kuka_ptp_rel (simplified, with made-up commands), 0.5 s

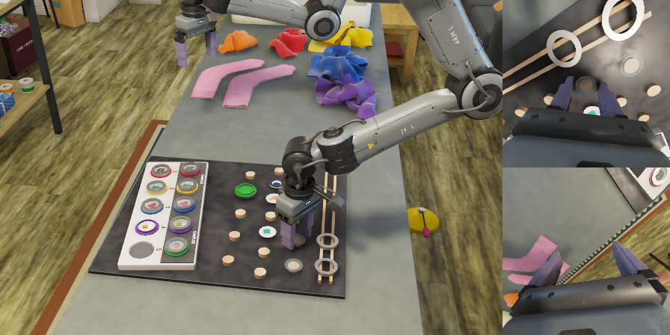R joints 15 4 -16 99 19 -114 32, 490 -188 237, 0 0 -100, 57 82 0, 94. L joints -41 -5 13 113 -17 -71 -34, 166 291 30, 0 0 -100, 60 80 0, 47. Torso joints 713. Base. Camera 120 1257 859, 13 -82 -56, -99 -15 -1

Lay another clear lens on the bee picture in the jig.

L: PTP_REL {A1 0.29, A2 0.24, A3 -0.29, A4 -0.15, A5 0.27, A6 -0.62, A7 0.13}
L: GRIP(34.7)
